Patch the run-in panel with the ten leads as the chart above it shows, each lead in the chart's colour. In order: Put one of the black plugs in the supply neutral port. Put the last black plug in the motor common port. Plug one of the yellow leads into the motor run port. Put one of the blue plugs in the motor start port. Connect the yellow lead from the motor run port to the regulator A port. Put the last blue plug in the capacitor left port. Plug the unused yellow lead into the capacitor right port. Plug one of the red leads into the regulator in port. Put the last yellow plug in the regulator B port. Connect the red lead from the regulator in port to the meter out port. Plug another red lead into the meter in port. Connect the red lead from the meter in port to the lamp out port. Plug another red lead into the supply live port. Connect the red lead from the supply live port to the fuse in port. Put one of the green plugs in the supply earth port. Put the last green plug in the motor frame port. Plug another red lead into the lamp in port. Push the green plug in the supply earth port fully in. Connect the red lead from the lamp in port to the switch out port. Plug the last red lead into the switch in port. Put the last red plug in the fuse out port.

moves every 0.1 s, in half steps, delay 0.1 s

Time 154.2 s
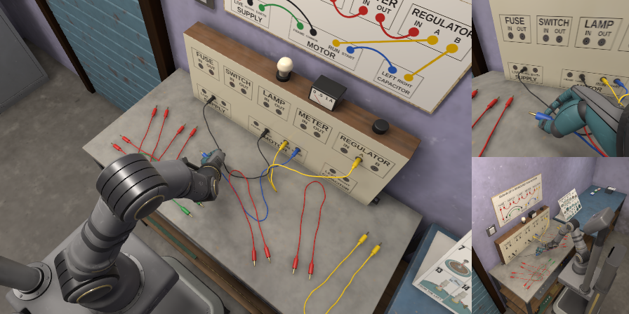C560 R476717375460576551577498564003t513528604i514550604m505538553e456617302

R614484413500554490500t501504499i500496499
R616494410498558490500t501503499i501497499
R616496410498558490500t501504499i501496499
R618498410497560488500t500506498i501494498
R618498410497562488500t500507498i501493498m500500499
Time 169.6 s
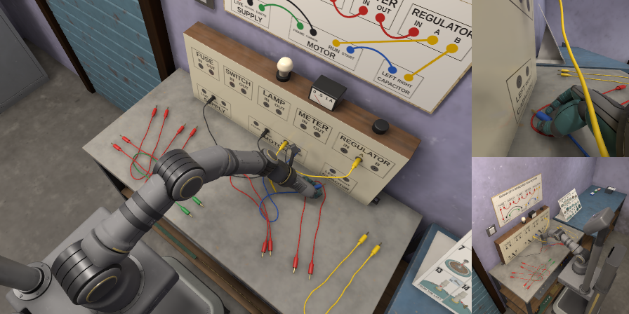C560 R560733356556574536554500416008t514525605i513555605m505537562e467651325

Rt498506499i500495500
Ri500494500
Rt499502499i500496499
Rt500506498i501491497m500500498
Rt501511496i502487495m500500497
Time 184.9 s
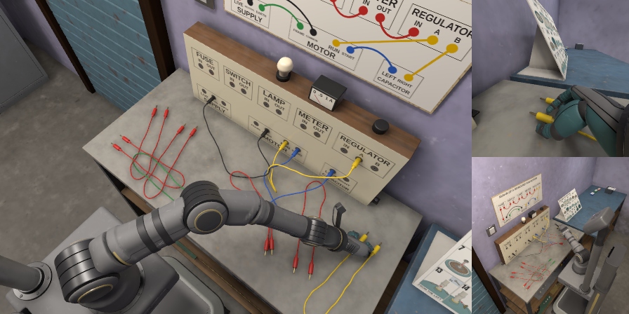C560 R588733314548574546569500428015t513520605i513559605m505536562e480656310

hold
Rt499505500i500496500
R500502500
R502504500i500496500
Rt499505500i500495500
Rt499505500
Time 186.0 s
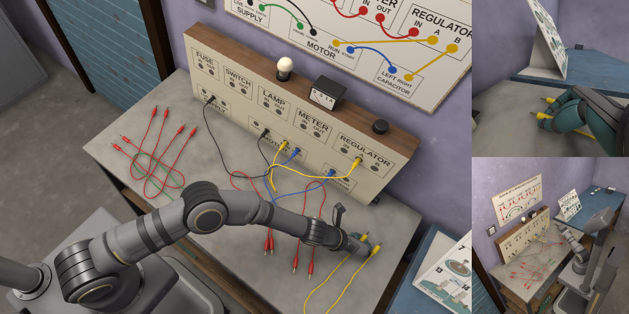C560 R588733314549574546569500427002t514529605i513551606m505536562e480657310

Rt499510496i501491496m500500498
Rt500513496i502489496m500500497
hold
Rm500500497
Rt499511496m500500497
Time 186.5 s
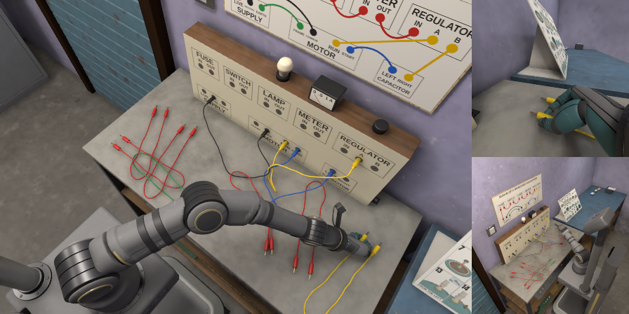C560 R588733314549574546569500428001t515530605i514550605m505537560e480657310

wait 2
Rm500500497
R498494500
R496476498
R486446499m500501498
R472410501498496500500t500507498i500493498
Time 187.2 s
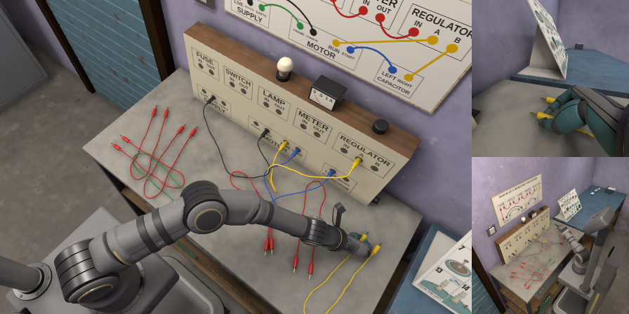C560 R588732314548574546569500428001t514530604i514550605m505537555e480656310

R447398513498494502500t501505499i500495499
R417412530498490502500m500500501
R405442557496488504500t502506498i501494498
R412472588496486504500t501507498i501492498
R441496613496486504500t501509497i501491497
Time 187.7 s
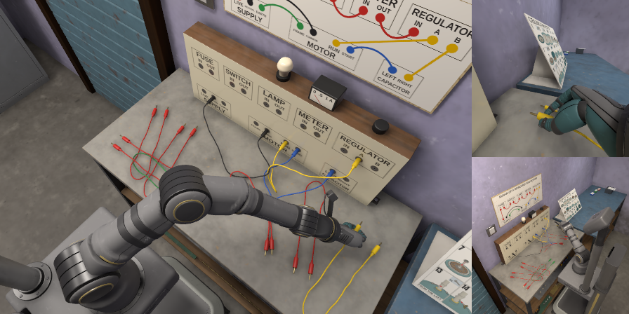C560 R577716318546575547572500430002t514530605i513551606m505537554e472636309

R476510627496488504500t501510497m500500499
R504510624496490504500t501506498i501494498
R517506609498492502500t501505499i501495499m500500501
R516500581i501495498
Rt501507498i501493498
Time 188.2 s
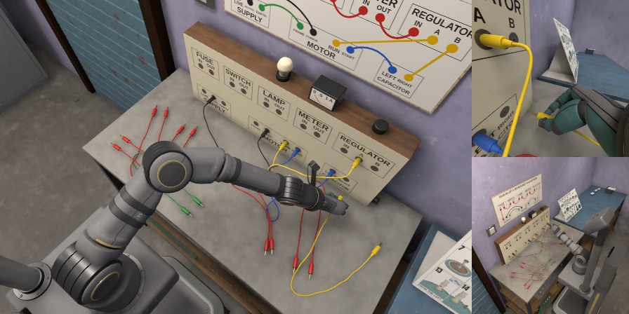C560 R571717340540578549577500436002t514530605i513551605m505537554e462644328

Rt501508497i501492497
R502500504t500505498i500495498
Ri500495499
hold
R500500498m500500501
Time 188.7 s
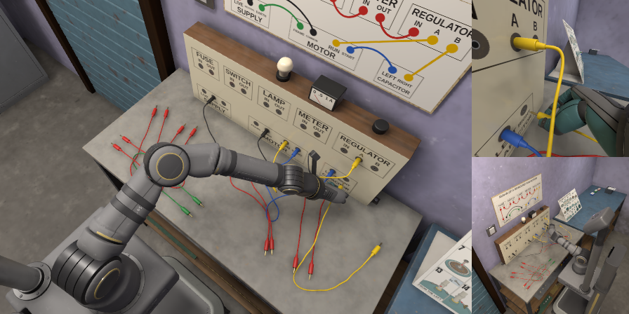C560 R572717346540578549578500437002t514529604i513551605m505537555e460650332

hold
Rt501506499i501493498
R506500506t501509498i501491497m500500499
R511502512i501490496m500500498
R513502515t501510497i502490497
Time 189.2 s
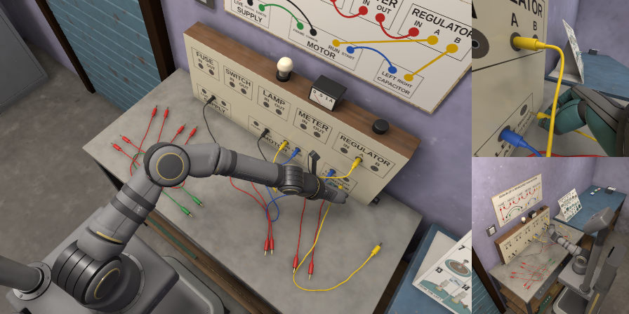C560 R572717346540578549578500437001t514530605i513551606m505537556e460650332

R513502517m500500498
R511500514
R509500512
R506498510
R504498510
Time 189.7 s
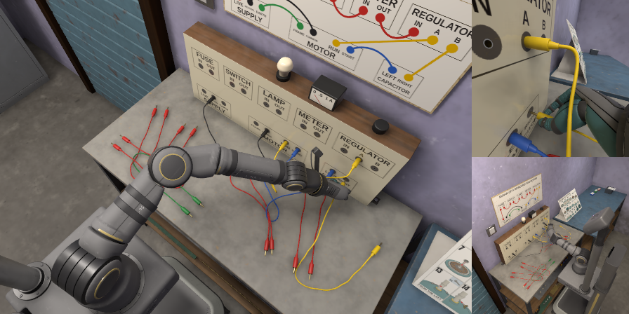C560 R574717349539578549578500437001t514530605i514550606m505537553e460655333

R504498510
R502500510t502511496i501489496m500501500
R504500510t503513495i502487495
Rt503515495i502485494
R506500510t501517494i503483494
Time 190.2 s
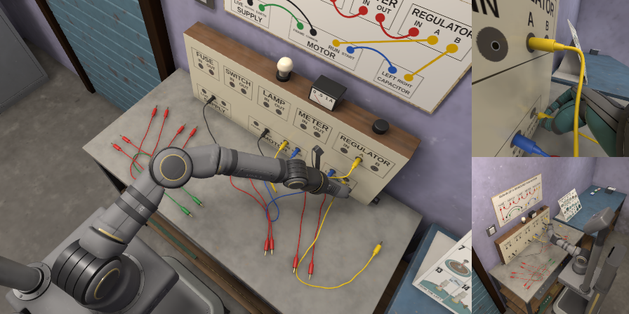C560 R575717350540578549578500437001t513530604i513550605m505538553e461657333

R504500510t501519493i503482493
Rt502520491i504480491
R504500508t503520492i504479491
hold
hold
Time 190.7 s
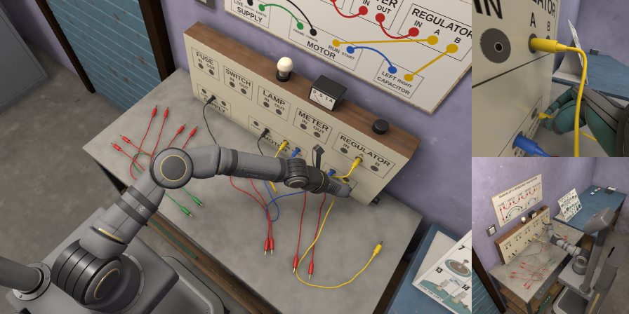C560 R575717350540578549577500437000t511532604i513551606m505538553e461658333

hold
hold
hold
Rt504521491i504478490
R500502504
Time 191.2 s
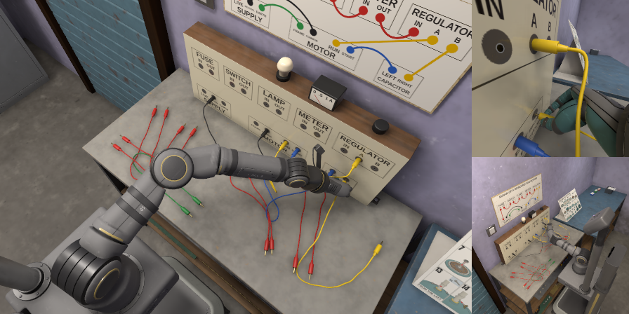C560 R575717351540578549577500437000t511532604i513551606m505538553e461658333

R502502504
R502504506
hold
R502504510
R500502510
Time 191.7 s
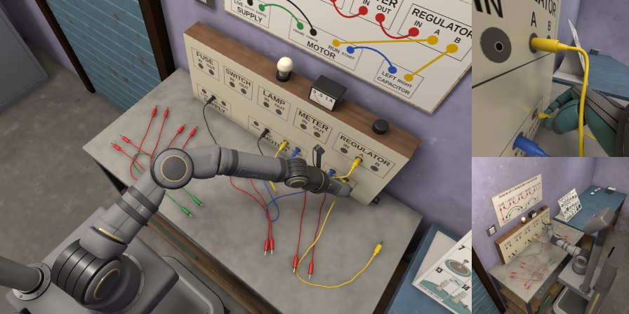C560 R575717351540578549577500437000t512532604i514550606m505538553e461658333

R501500512
R502498510
R504498508
R504500506
hold
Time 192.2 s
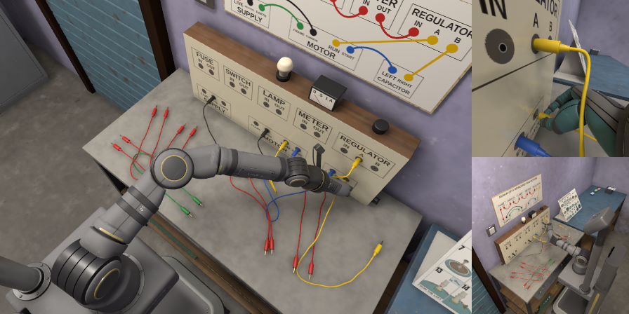C560 R576717351540578549577500437000t512532604i514550605m505538553e461659333

R502502508
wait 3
R502502506t503519492i503480491
R500502504t502508496i501490496m500500502
R496502498500500500500t501496499i500501499m500499505
R491504488498502502500t501492500i500505500m500499506
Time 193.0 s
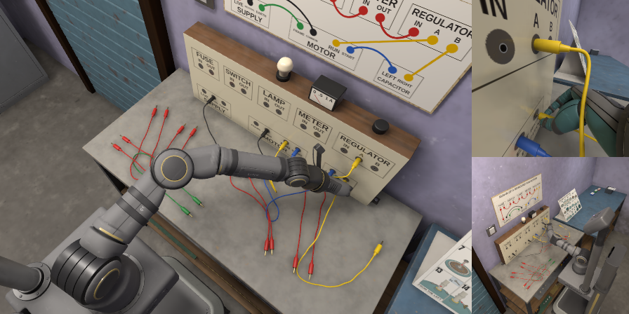C560 R576717351540578549577500437001t512531604i513551605m505538554e461659333

R485504479t501492500
R481504471496504502500t500493501i499504501
R485502475t500498500m500500502
Ri499500500m500500502
Rt500501500
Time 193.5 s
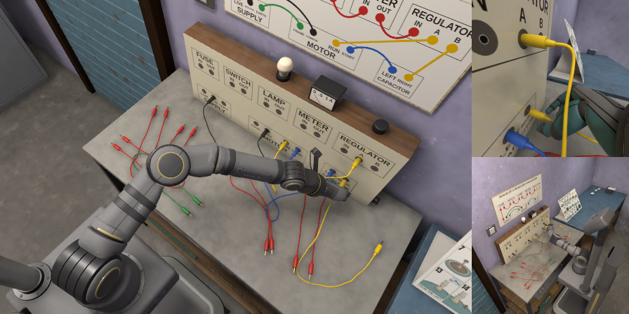C560 R573718347540579547576500435011t513523604i513556606m505537560e459656334

Ri500499499m500500502
Ri500499500
hold
R500498500t500504500i501495500
Ri501494500
R500496500502502500500t500504500i501494500
R500498500t500504500i501495500
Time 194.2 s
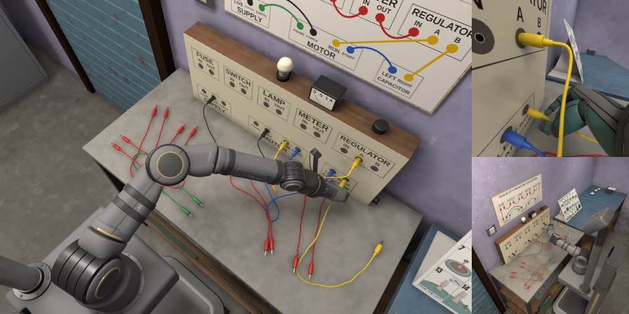C560 R573718347540579547576500435005t513526604i513551606m505537562e459655334

Rt500504500i501495500
Ri500494500
Rt500504500i500498500
Rt500504499i500494498
Rt501512496i502487494m500500498
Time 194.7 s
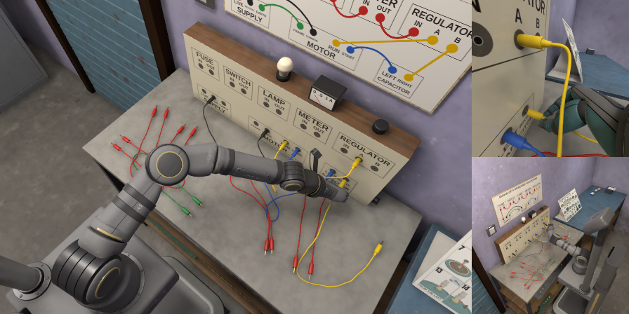C560 R573717347540579547576500435000t513530605i513547606m505537562e459655334

R500498500t502515494i503485493m500500497
R502498504t501514495i502488494
R507496512t501514495i502486494m500500497
R509496520t501515495i502484494m500500497
R509496524t502517493i504481492
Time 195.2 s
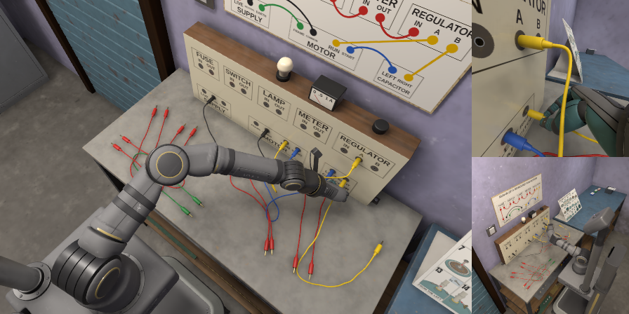C560 R573717347540579547575500434000t512531604i513546606m505537558e459656334

R507496528t503520492i504478490m500500497
R506498532t504522491i505475488
R506498532t504520492i505476489m500500498
R507500528t503515494i504480491m500500498
Rt503515494i504478491m500500499
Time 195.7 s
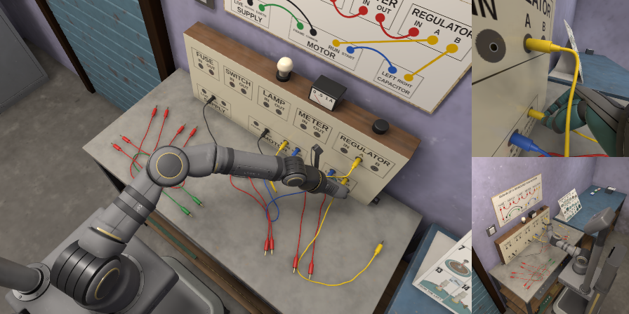C560 R573716349541579546575500434000t512534604i513548607m505537555e459659335

Rt502510496i503482493m500500501
Rt502504499i502488496m500500502
hold
Rm500500503
hold
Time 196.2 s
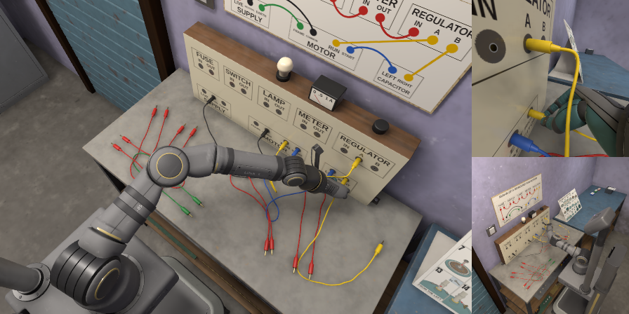C560 R573716349541579546575500434000t511533604i513549607m505537556e459659335

hold
R502502508t502504499i502489497m500500502
R500504496t502497500i501497499m500500503
R500504494t502489501i500507499m500500504
R500500492t501487501i500510499
R489490480t500488500i499511498
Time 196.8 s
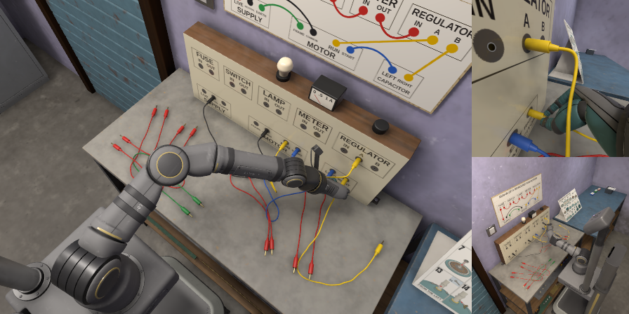C560 R573717349541579547575500434000t513531604i513549606m505537560e459657334

R476476463496498502500t500494500
R449458442482494511500i500503500
R425448431465490522500
R405446434449486528500i500499501e427446519
R393454447441484533500i500499500e419468528
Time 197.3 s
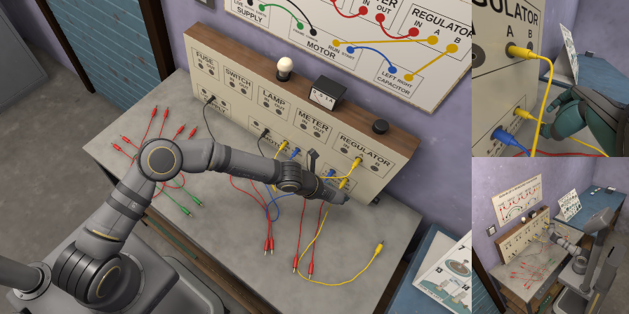C560 R567712341536583542577498437016t513520605i513560605m505537562e455646333

R386466469438484535500
R385476485438484535500
R384486501438486535500
R384492509438486535500
R385496515436486535500
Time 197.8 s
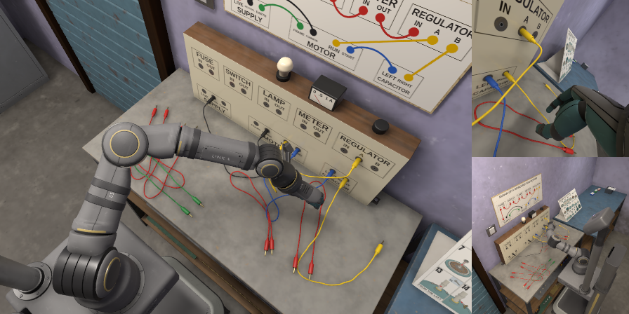C560 R544706334512599507585493448016t513520605i513559605m505537562e438643339

R385498517436484535500
R383500518436484537500
R379502520436484537500
R373508520438484535500e426534511
R371514520439484533500e424536508
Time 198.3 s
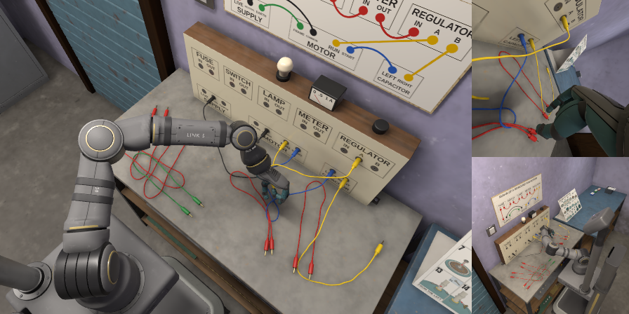C560 R520706335490593465592495461016t513520605i513559605m505537562e424647343

R387524515451488526500e434536505
R414532510467492520500
R450526504
R476516501492500504500
hold
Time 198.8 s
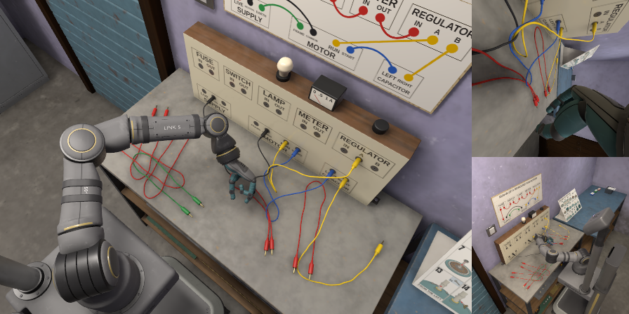C560 R499710337480575437595500470016t513520605i513559605m505537562e412653344

hold
R502500500
hold
B500497500
B500488500
B500475500
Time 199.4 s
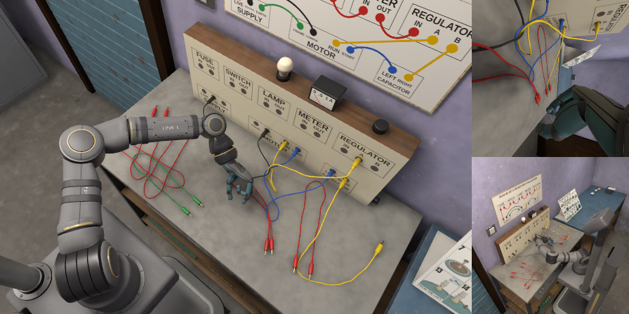C560 R498711337480574436595500469016t513520605i513559605m505537562e411654344

B500462501
B500450501
B500441501
B500435501
B500432501
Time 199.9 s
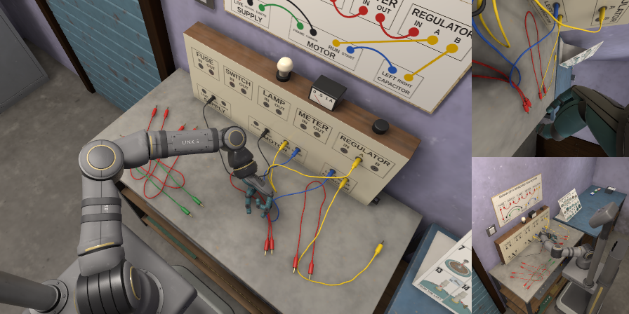C560 R513711325480574436595500469016t513520605i513559605m505537562e427654332

B500432501
B500435501
B500441501
B500449501
B500460501
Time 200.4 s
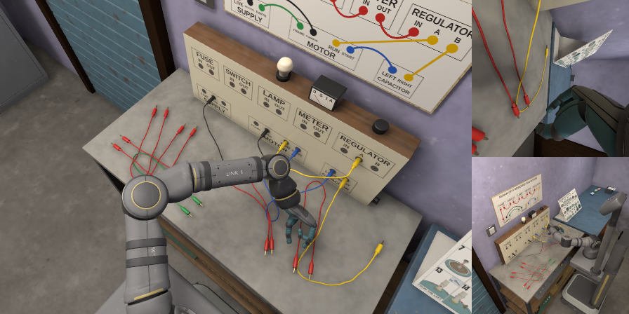C560 R539711305480575436595500470016t513520605i513559605m505537562e452654311

B500473501
B500487500
hold
hold
hold
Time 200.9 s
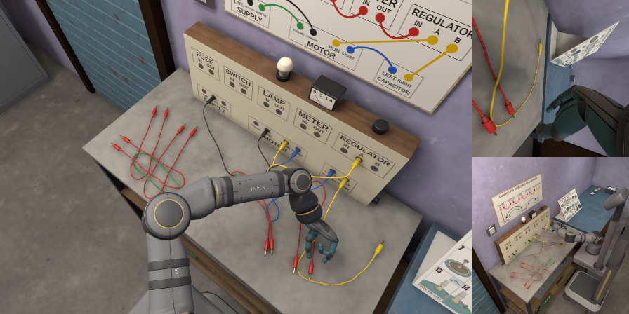C560 R548711297480575436595500470016t513520605i513559605m505537562e462654304

hold
R502516496
R502534496500498500500
R502552494
R502560494500496500500
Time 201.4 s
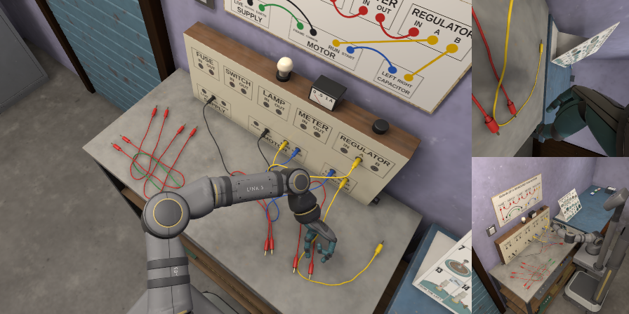C560 R548713297480574436595500470016t513520605i513559605m505537562e461655304

R502564492500496502500
R502566492500494502500
R502566492
R502566492
R502554494
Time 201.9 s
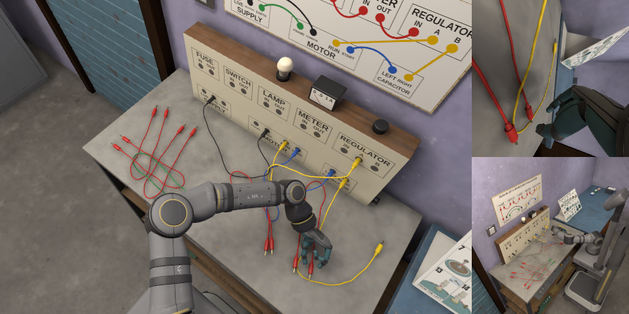C560 R548725296482574435596500473016t513520605i513559605m505537562e462660305

R502540496
R502522498
hold
hold
hold
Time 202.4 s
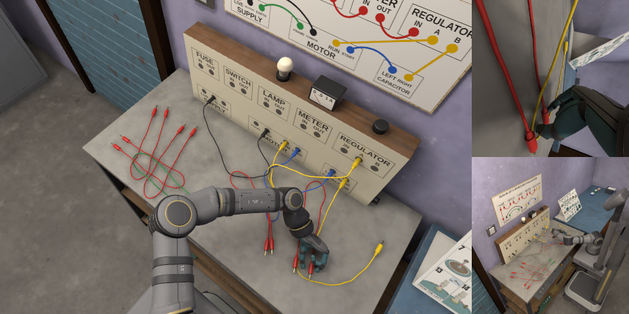C560 R548733295482574435596500473015t512520605i513559605m505537562e464664306

R502504500500498500500t501506500i500495500
hold
R504504498t501506500i500495500
R504504498502498500500t501506500i501493500
Rt501506500
Rt501506500i501493500
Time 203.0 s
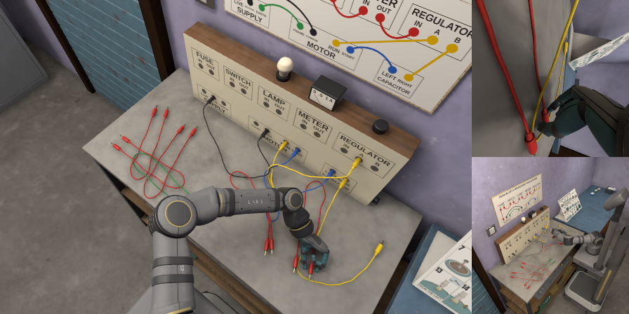C560 R549733295483574435597500474009t512524605i512556606m506537562e464664306

Rt501506499i501491499
R498502500t501506499i501491499
R498488500t501506500i502490499
R496468504500496502500t501503499i502491497
R497438512498478504500t501508497i502487496m500500498e465464490
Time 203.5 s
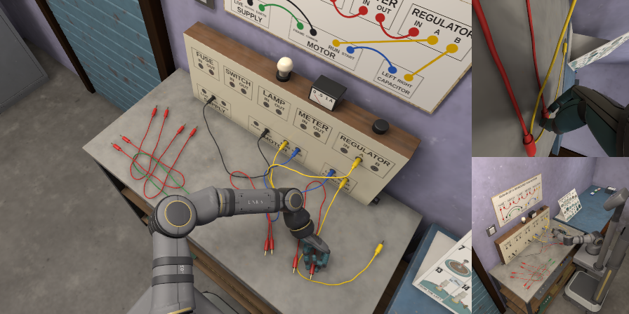C560 R549733295483575435597500475002t512530605i513552607m506537562e463664305

R497416520494456506500t501512495m500500497
R497408530492436506500t501509497i501493498
R498414536492426508500m500500497
R498424540492422508500
R500432544492422508500i501492497m500500497
